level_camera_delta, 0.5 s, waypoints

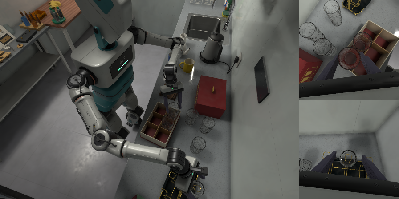R 209 823 99, 46 85 -25, -48 0 -88, 93. L 142 865 548, 13 90 -41, -95 0 -32, 76. Base. Camera 1000, -1 81 58, 100 1 0

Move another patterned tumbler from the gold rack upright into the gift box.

R500535501 L501529500501501500492
